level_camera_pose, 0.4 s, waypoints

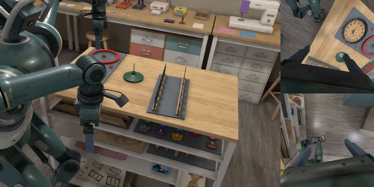R -100 522 565, 0 100 0, 3 0 -100, 110. L -167 520 1220, 0 100 0, -3 0 100, 110. Base. Camera 835, 4 55 83, 100 -7 0
R475631391500600500503500400110 L458630555500600500497500600110 B500500500

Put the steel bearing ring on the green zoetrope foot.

R475645391 L458645555
